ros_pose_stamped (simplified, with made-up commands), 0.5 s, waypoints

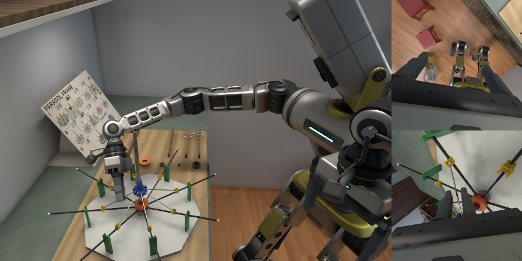R 586 -248 103, 10 66 -74, -30 -69 -66, 19. L 282 199 322, 0 0 -100, 0 -100 0, 110. Base. Camera 650 372 701, -38 -77 -52, -90 43 3
right_pose: {position: {x: 0.5862, y: -0.2479, z: 0.1026}, orientation: {x: -0.919, y: 0.159, z: 0.007, w: 0.361}}
right_gripper: {position: 0.0185}
left_pose: {position: {x: 0.2821, y: 0.1986, z: 0.3218}, orientation: {x: 1.000, y: 0.001, z: 0.000, w: 0.000}}
left_gripper: {position: 0.1100}
base: {forward: 0.0000, left: 0.0000, turn_left: 0.000}

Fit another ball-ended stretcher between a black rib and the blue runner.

right_pose: {position: {x: 0.5707, y: -0.3011, z: 0.1452}, orientation: {x: -0.926, y: 0.163, z: 0.001, w: 0.340}}
